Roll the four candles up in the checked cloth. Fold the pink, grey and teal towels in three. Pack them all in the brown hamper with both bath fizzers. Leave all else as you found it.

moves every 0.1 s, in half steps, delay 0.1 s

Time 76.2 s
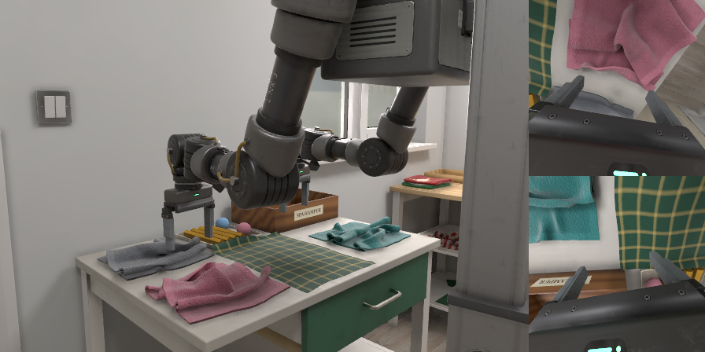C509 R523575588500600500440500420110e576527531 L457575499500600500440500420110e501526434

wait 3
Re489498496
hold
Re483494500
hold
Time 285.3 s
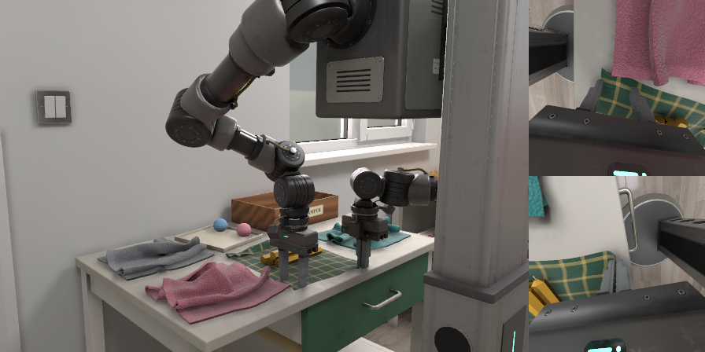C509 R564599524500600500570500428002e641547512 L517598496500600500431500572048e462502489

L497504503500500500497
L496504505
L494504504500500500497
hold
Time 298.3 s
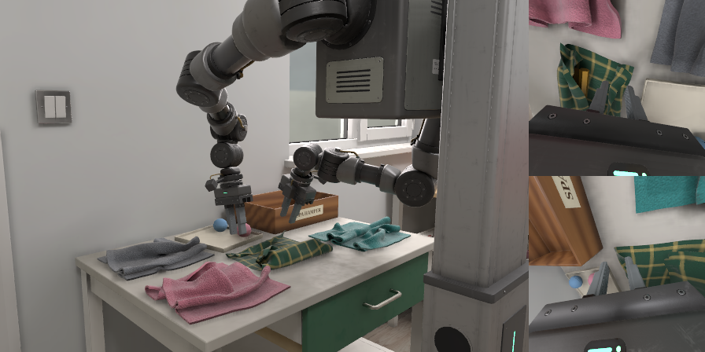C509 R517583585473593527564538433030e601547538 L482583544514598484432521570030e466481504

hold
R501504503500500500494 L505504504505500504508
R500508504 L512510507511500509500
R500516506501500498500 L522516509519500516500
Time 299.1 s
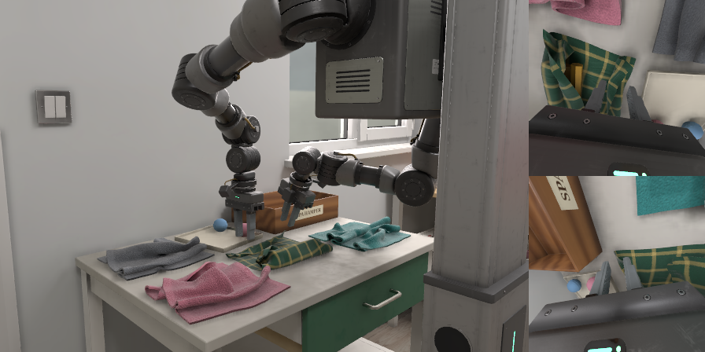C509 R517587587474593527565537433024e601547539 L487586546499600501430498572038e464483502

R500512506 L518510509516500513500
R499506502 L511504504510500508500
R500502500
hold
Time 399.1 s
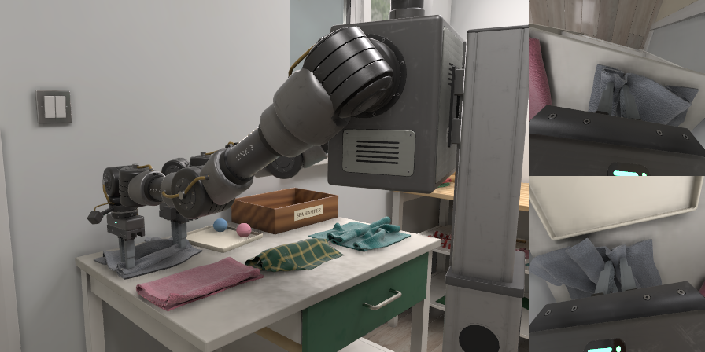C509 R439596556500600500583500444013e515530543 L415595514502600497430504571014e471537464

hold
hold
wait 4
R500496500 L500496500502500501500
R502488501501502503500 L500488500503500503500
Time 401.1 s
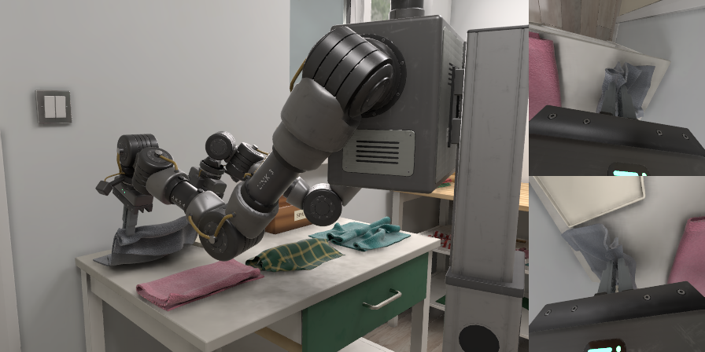C509 R451571545460592507567534434007e539559534 L418571510476594524434466567007e486555457

R509482489 L503482497
hold
hold
R499500502499500502500
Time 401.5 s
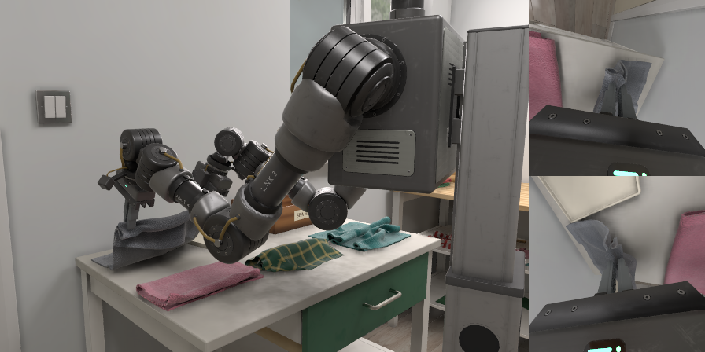C509 R453568543456589507565537434007e542562532 L418568509474593527435463566006e488556457

R500500500
hold
hold
hold
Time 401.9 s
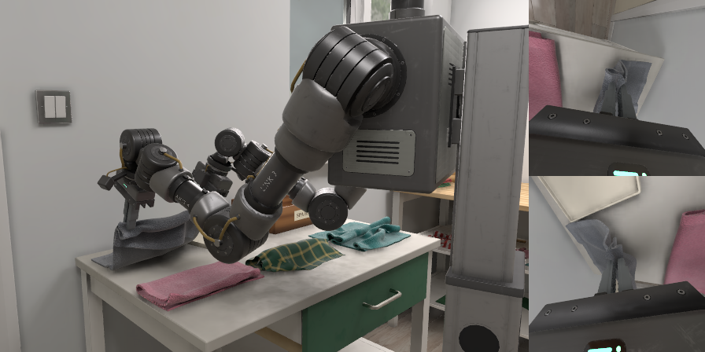C509 R453568543455589506565538434007e542562532 L418568509474593527435463566006e488556457

hold
hold
hold
hold
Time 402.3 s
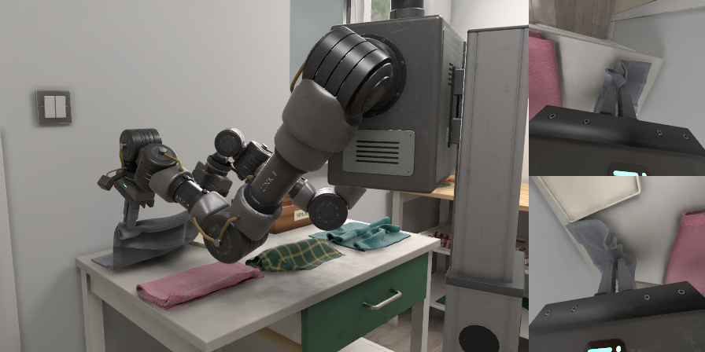C509 R453568543455589506565538434007e542562532 L418568509474593527435463566006e488556457

hold
hold
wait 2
R507504492 L507504492
R517508485499500502500 L515508484501498503500
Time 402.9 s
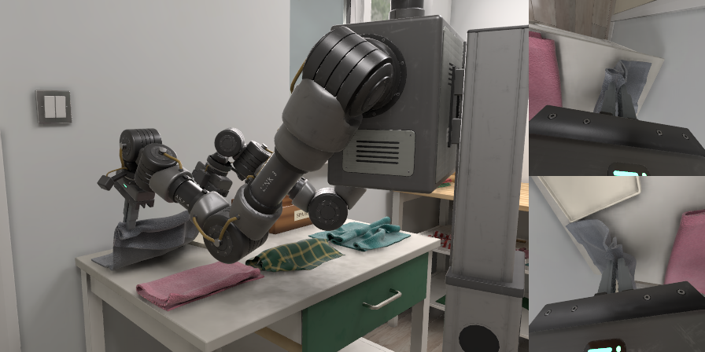C509 R453568543455589506565538434007e542562532 L418568509474593527435463566006e488556457

R525516476497498503500e529520499 L523516475
R530522469e537522500 L530522469
R532528468497498501500e539522500 L532530468
R532532470e538522496 L530532469498500499500
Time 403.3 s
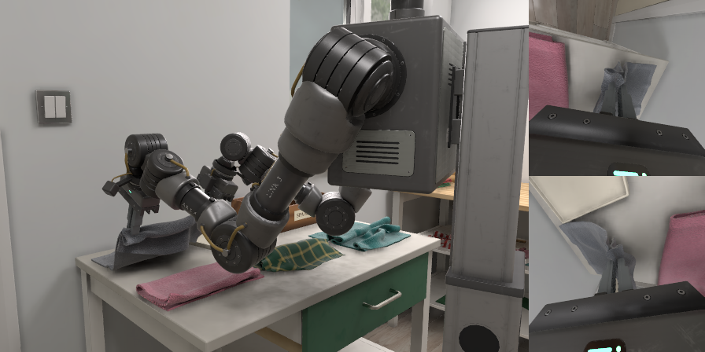C509 R457571538454589505565537434007e547565532 L422571504473592527435462566006e493560454

R529538471494500498500e535520495 L527536470495500496500
R526540472493500495500e529516492 L526538472493500495500
R525542476492500493500e525512493 L525542476494500493500
R522544477495500491500e520510493 L522546477492500493500
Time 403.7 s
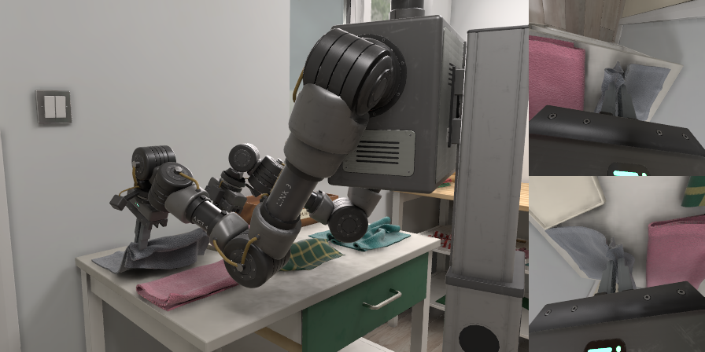C509 R463578532455589502566534433007e554569531 L428578498475594524434465567006e499565449

R519548480496502488500e515506495 L518548481492500493500
R516548483497502486500e509504499 L518548483492500493500
R512540487499502487500e504502500 L513540488494500493500
R510530491500502489500 L508530490496500494500
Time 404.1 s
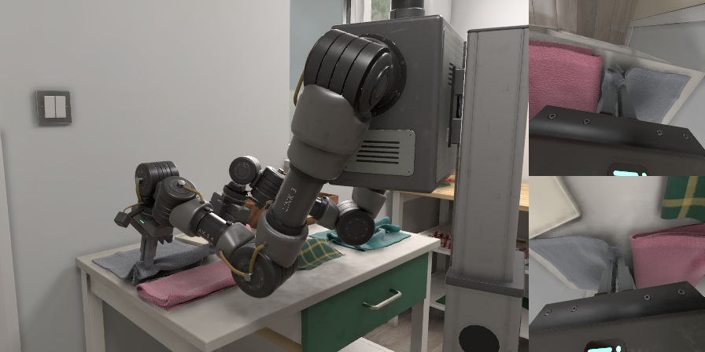C509 R467588528462593499567527431006e558571530 L432588494480596520433472568006e502568446

R506516496 L504516495497500497500
hold
hold
hold
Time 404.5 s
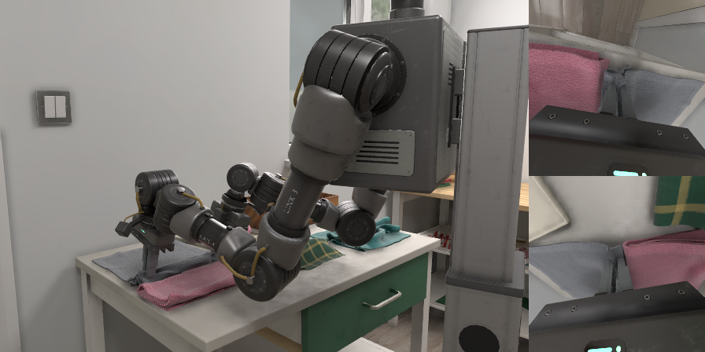C509 R469592527466594500568524431006e558571530 L434592493482597517432475569006e503569444

R500500500500500500516 L500500500500500500516
hold
hold
hold
hold
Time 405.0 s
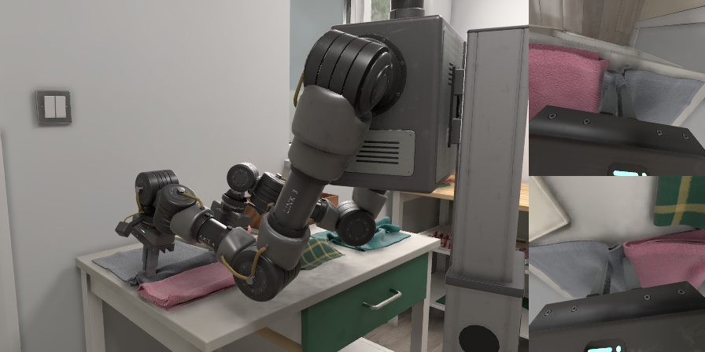C509 R469592527466594500568524431022e558571530 L434592493482597517432475569006e503569444

hold
hold
hold
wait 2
R501490498 L500490500
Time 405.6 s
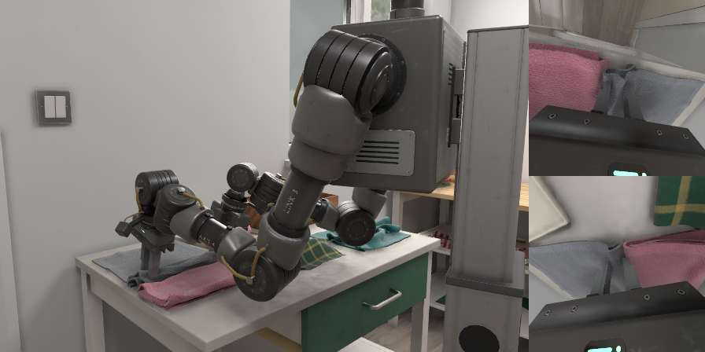C509 R469592527466594500568524431022e558571530 L434592493482597517432475569022e503569444

R501480498 L503478499
R500466500 L502466501499502497500
R499460502499500497500 L499462504497502497500
R496464505495500496500 L495466507495500496500
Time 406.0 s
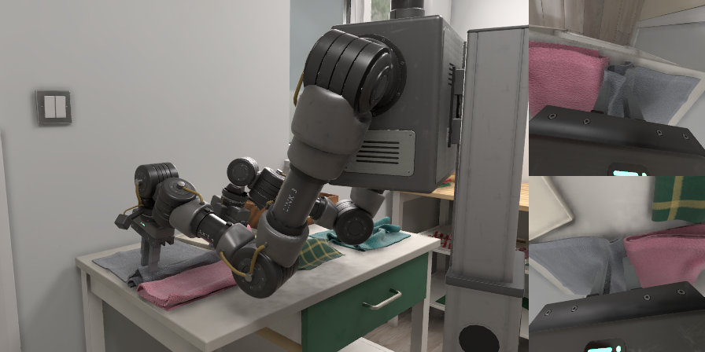C509 R469587527467594500568524431022e557570531 L434587493483597517432476570022e502568446

R493474506495500496500 L493474506
R497486503 L497486503497500497500
hold
hold
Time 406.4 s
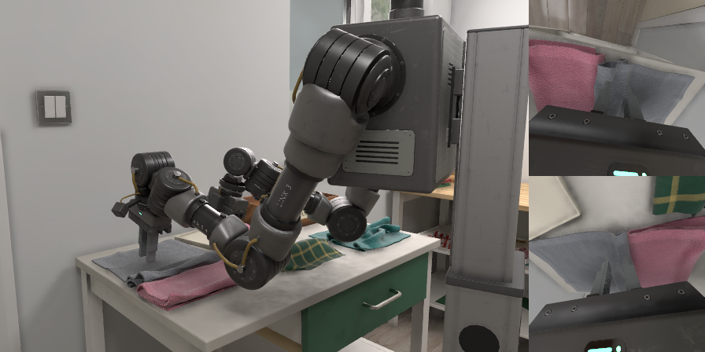C509 R468582528469595498569521430022e552568530 L433582494486598515432480570022e499565449

R500500500
hold
R493500506499502497530 L494500504500500500530
R486500518499502493500 L486500514499500497500
R474502533500502489500 L474500526495500496500
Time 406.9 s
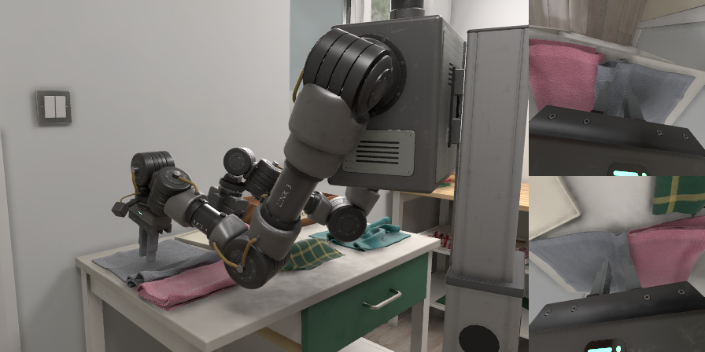C509 R467582528469595498568520430022e552568530 L433582494486598514432480570022e498565449

R462504547500502485500 L461504538492500493500
R454504555500502483500 L454506544490500492500
R452504554501502481500 L453506548491500490500
R451512551501502481500 L455510549492500493500
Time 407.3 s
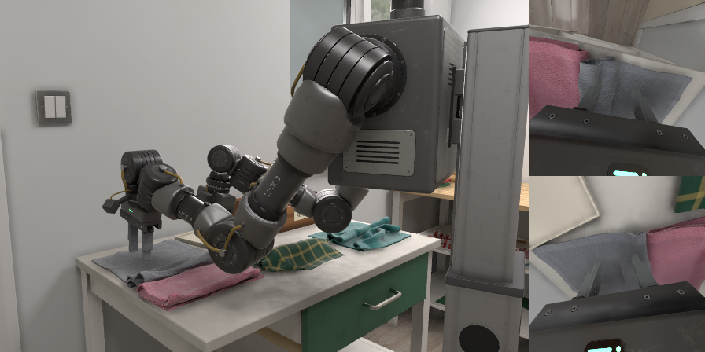C509 R460583537479598498569513429052e542562532 L426583501490599510431486571052e489558454

R448522554502502479500 L452520550492500493500
R452530550504502480500 L456530545492500493500
R460532540504500484500 L463534537494500493500
R474536526503500488500 L475536524495500496500
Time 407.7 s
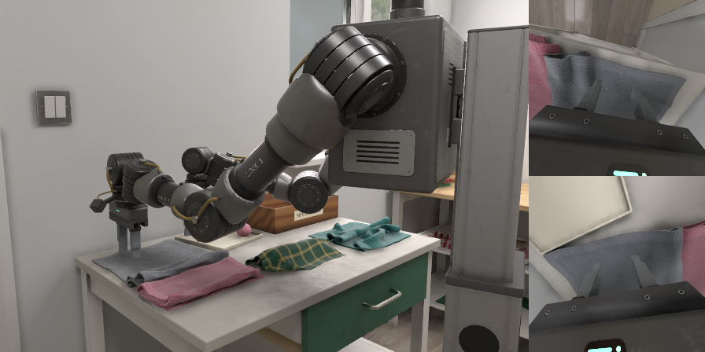C509 R450587547494600499570504428052e528550536 L416587511497600503430496572052e476545460

R488536514 L486536514496500499500
R495532507501500496500 L493532506498500499500
R496526505 L497526503
R497516503 L499516504
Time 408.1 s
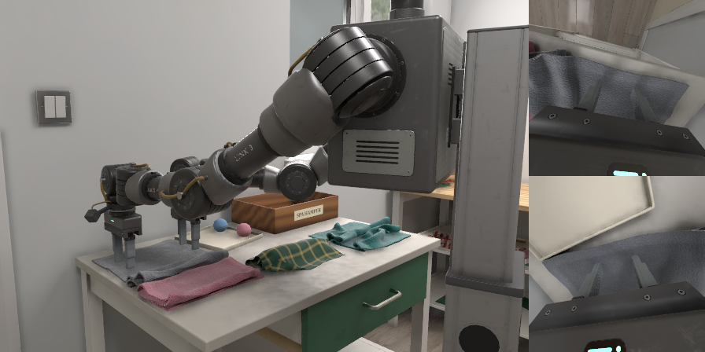C509 R447595551500600500570500428052e523543538 L412595514500600500430500572052e471536463

hold
L500500500
hold
hold
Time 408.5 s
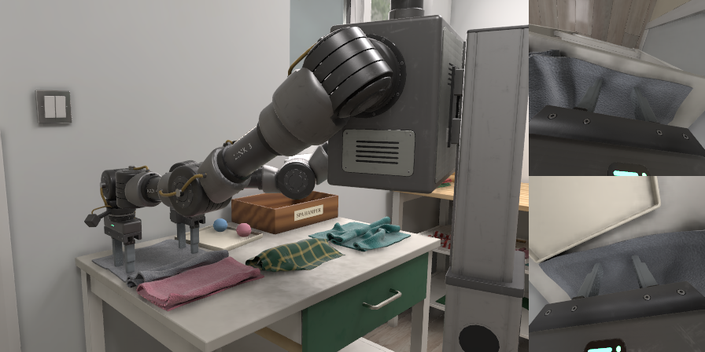C509 R446597552500600500570500428052e522542538 L412597515499600500430499572052e470536463

R501502498 L500502500
R500508500 L502506501
R500512500 L502510501501498498500
R500510500 L502510501
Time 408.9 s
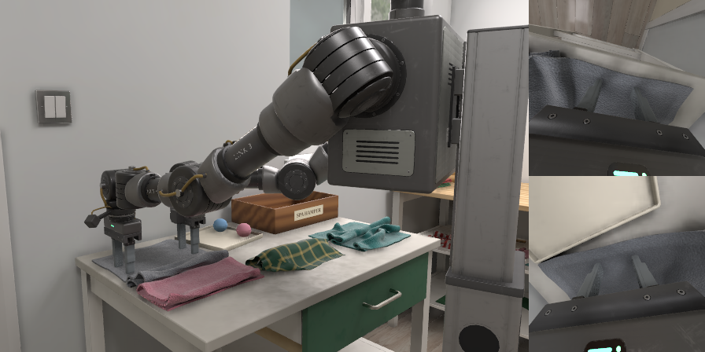C509 R446597552500600500570500428052e522543538 L412597515499600500430499572052e470536463

R500510500 L500508500
hold
R500508500 L500506500498500499500
hold
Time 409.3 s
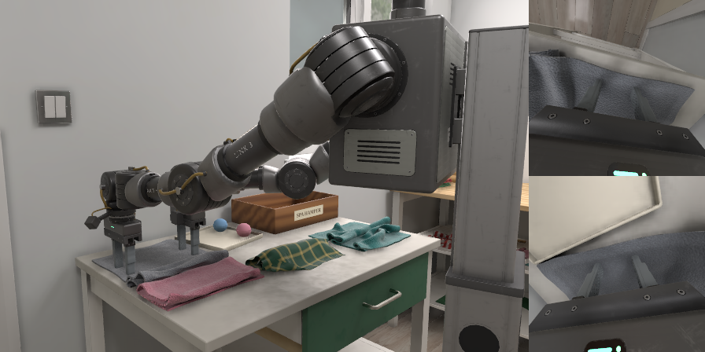C509 R446598552500600500570500428052e522542538 L412598515500600501430499571052e470535464

hold
R502508501498500499497 L500506500500500500497
R500506500
hold
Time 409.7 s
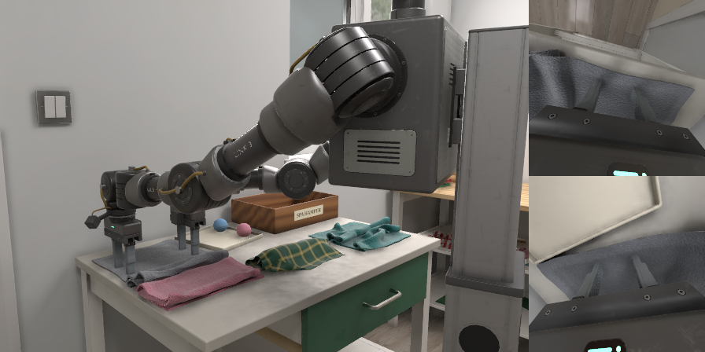C509 R446598552500600500570500428052e522542538 L412598515500600500430500571052e470535464

R500508500500500500497 L500508500500500500497
hold
R502506501500500500497 L501506498501500498497
hold
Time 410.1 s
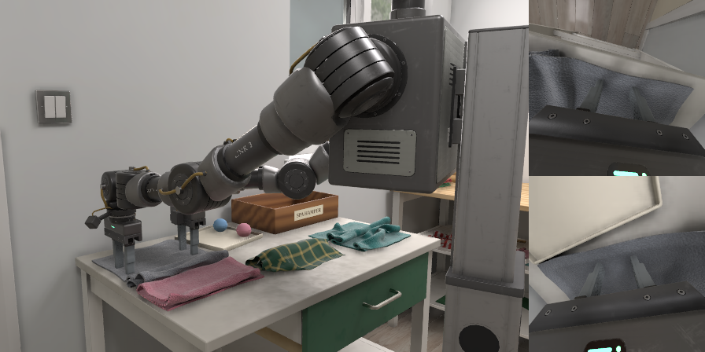C509 R446598552500600500570500428047e522542538 L412598515500600500430500571047e470535464

R500508500500500500497 L500506500500500500497
L500508500
R502508501501500498497 L500508500498500499497
L500506500
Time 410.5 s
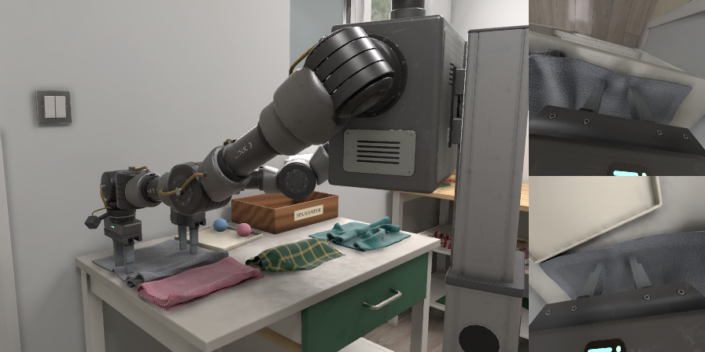C509 R446598552499600500570501428042e522543537 L412598515500600500430499571042e470535464

R500508500498500499497 L500506500500500500497
hold
R502506501500500500497 L501508498500500500497
hold
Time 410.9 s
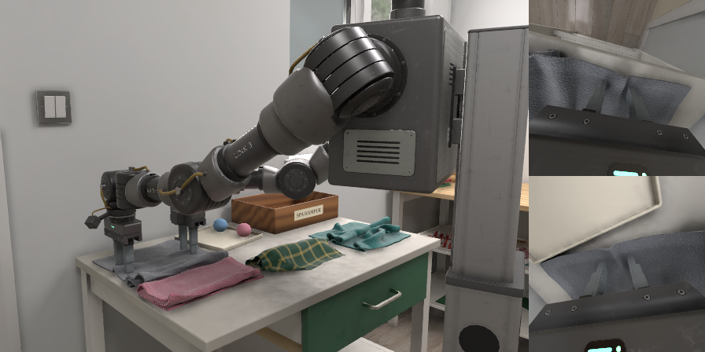C509 R446598552500600500570500428037e522543537 L412598515500600500430500571037e470535464

R500508500500500500497 L500506500501500498497
hold
L500508500
hold
